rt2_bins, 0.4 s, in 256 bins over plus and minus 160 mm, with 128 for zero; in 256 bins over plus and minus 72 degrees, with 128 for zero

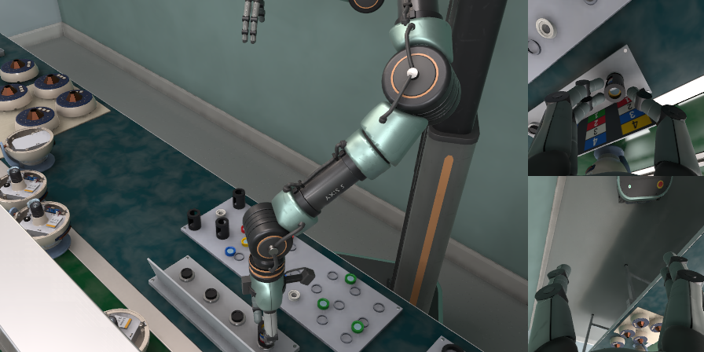R 433 -237 266, 0 0 -100, 0 100 0, 126, tips 0 -75 146, 12 74 147, -12 74 147. L 202 601 57, 0 0 -100, -39 92 0, 31, tips 0 24 145, 12 -24 146, -12 -23 146. Base. Camera 61 1229 893, 18 -77 -61, -97 -23 1

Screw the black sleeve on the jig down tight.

0 128 128 128 128 128 128 0 128 128 128 128 128 128 128 128 128 127 127 128 128 128 212 189 128 128 128 128 128 128 128 128 128 128 128 128
